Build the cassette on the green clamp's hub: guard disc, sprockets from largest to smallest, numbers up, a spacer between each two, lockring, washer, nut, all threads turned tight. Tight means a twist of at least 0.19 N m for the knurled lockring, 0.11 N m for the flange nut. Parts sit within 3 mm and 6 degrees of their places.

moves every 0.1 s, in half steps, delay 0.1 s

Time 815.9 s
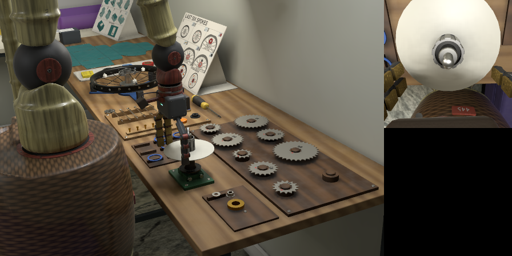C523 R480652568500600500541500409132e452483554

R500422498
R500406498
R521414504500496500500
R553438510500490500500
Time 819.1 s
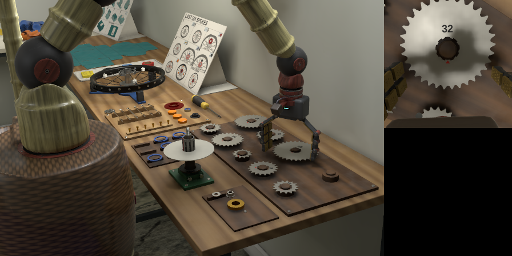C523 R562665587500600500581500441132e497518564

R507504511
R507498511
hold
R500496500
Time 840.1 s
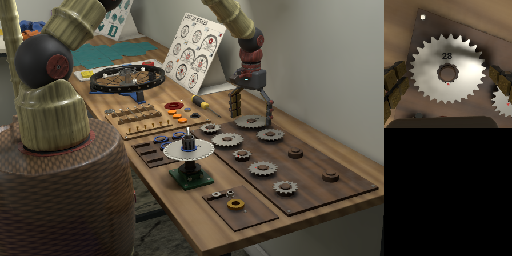C523 R543665657500600500570500429126e483530602

hold
R500496496500500500484
hold
hold
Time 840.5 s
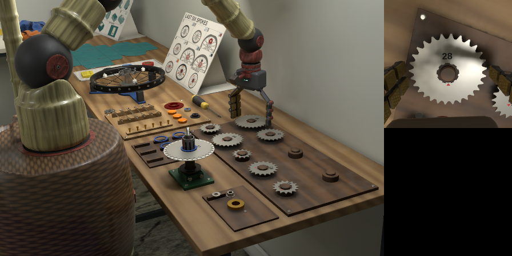C523 R543665657500600500570500429126e483530602

hold
R498494498
hold
R498496498
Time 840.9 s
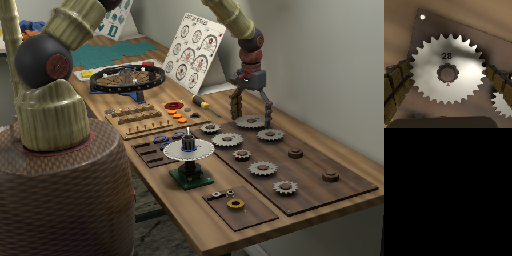C523 R543665657500600500570500429116e483530602

hold
R498490498
R498476498502500500493
R492458487502502500504
R482444468500506500500
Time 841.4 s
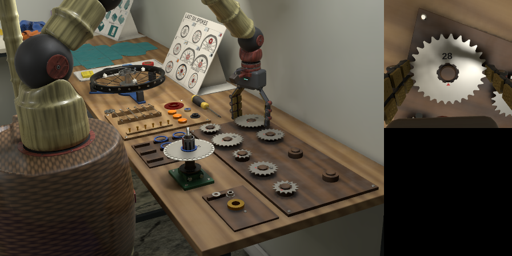C523 R543663657500600500570500429116e483529601

R465442444500508500500
R453446425500510500500
R448454413498510502500
R447456411498510502500
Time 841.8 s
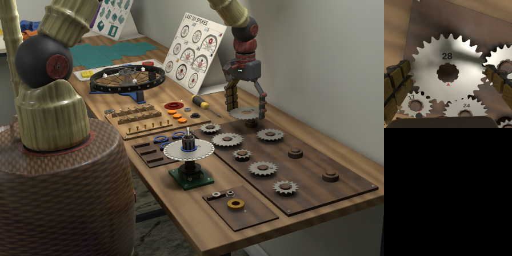C523 R535652645501600501566500425116e475511591

R448456413498510502500
R446456412498512502500
R446456412498512502500
R445456410498510502500
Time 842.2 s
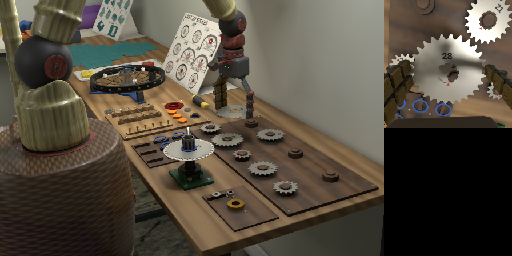C523 R524644626500600501559501420116e467497579

R446456412498510500500
R446456412498510500500
R446456412498510502500
R445456410498510502500
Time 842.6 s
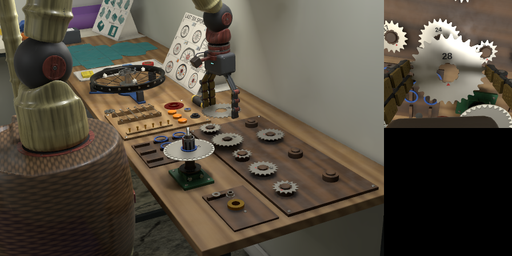C523 R513635608501600501553501415116e457485566

R445460410498512502500
R445464408496512500500
R445472408496510502500e456466451
R443482406498510502500
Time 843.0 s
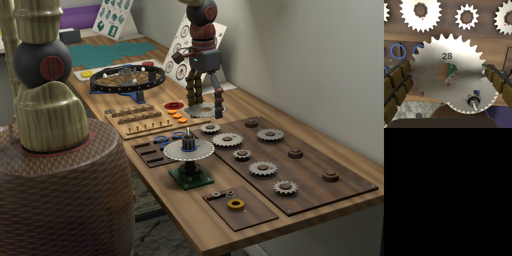C523 R503629592501600501547501412116e447478557

R448498413498510500500
R456518429498506500500
R470534453
R487548477
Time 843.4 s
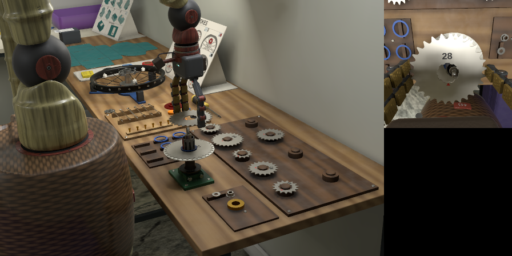C523 R491630574500600501541501409116e440475548

R497546492
R500532498
R498516498
hold
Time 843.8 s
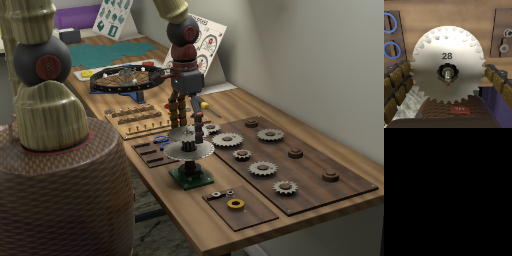C523 R490639572500600500542500409116e446478550

hold
hold
hold
R502500498
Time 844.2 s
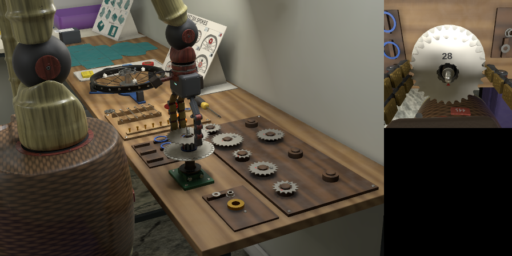C523 R490639572500600500542500409116e446478551

R502504496
R500504496
hold
R500498498
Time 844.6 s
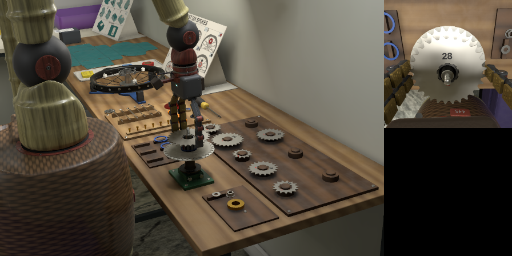C523 R491640572500600500542500409116e447479551

R498500498
R498502498
R498506498
R498512498
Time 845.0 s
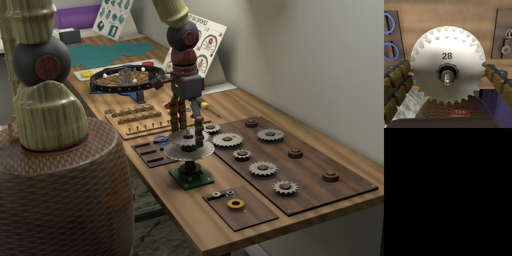C523 R491641572500600500542500409116e448479551

R500496498
hold
hold
R496498496
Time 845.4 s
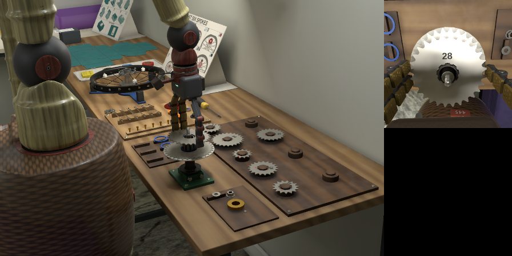C523 R491641572500600500542500409116e448479551

hold
hold
hold
R498496498504502496500
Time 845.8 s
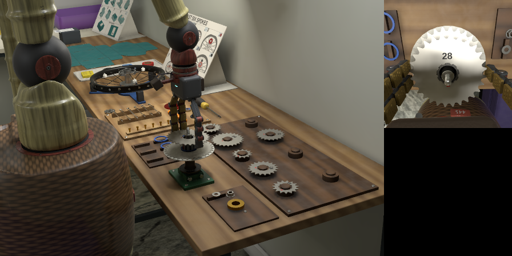C523 R490641572500600500542500409116e448479551

R498496496505502489500
R498496496505500491500
hold
R500498498
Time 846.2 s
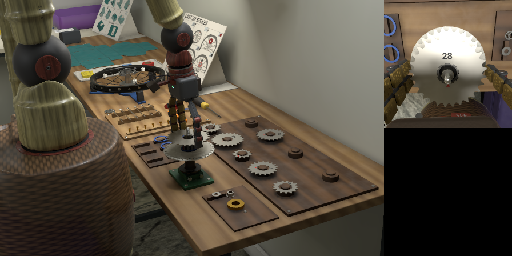C523 R490641572505600503541501409116e446479550

hold
R500502498
R498506498
R498508498
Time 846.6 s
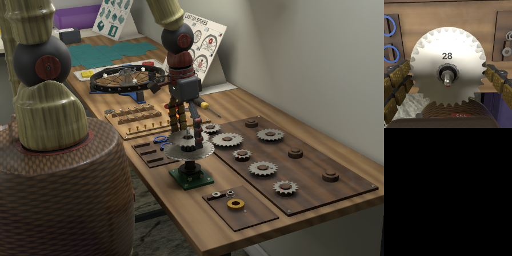C523 R490642572505600503541501409116e447479551

R500508498
R500508498
R498508498
R498508498
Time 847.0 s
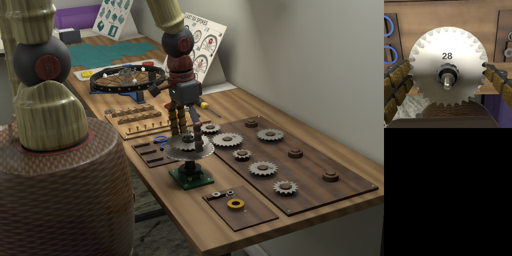C523 R490644572505600503541501409116e448480551

R498508496
R500508496
R500508498
R498506498
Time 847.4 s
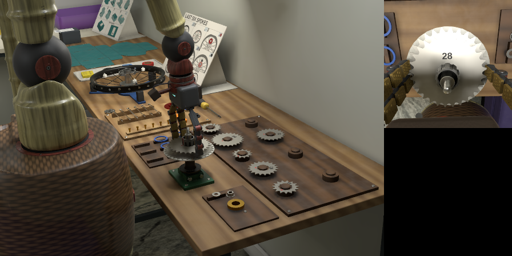C523 R490647572505600503541501409116e451482553

hold
hold
R500496498500500500510
R500496498500500500509
hold
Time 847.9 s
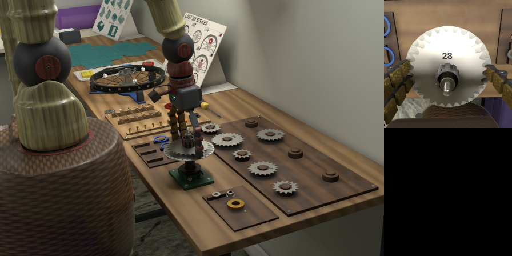C523 R490648572505600503541501409116e451483553

hold
R498498496
hold
hold
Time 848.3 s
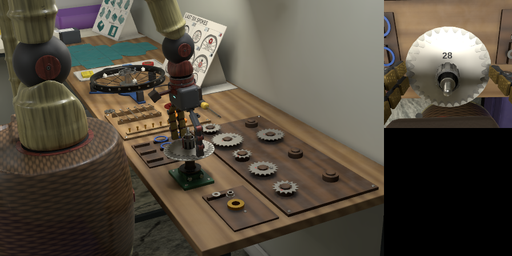C523 R490647572505600503541500409125e451482553

R500480498
R500456498
R500432498
R498422498500500500460
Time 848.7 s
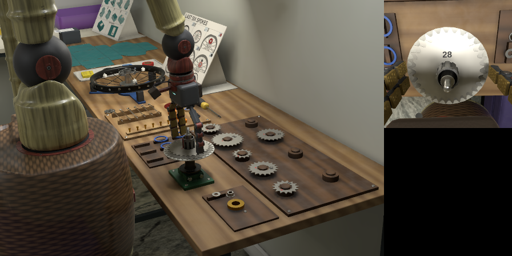C523 R490642572505600503541501409125e445478550

R502428520500500500460
R504446556498500502460
R508468586
R512486603498500504460
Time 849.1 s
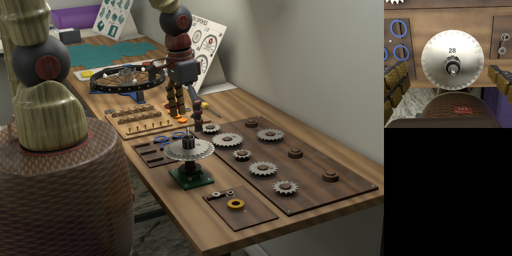C523 R491630577505600502541500409121e438474548

R510498606500500504460
R508504606500500504460
R505522596500500504460
R505548582502500504463
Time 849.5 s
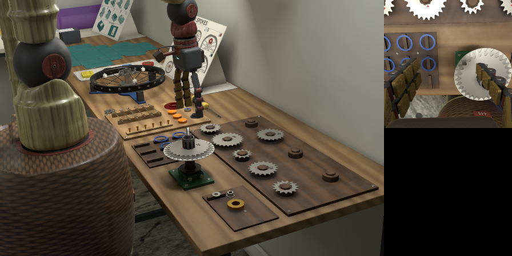C523 R493629599503600500541499409087e442477559

R504576556
R501594526502502502500
R496598504
R496590496502500502500
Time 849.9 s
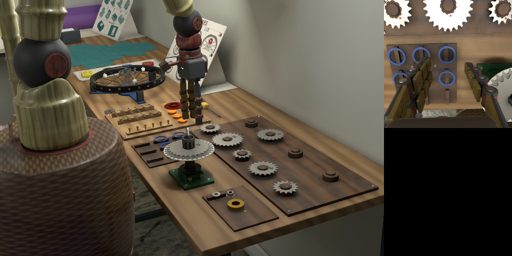C523 R495646612500600499540499408050e455490575

R498568496
R498546496
R498522496
R498506496
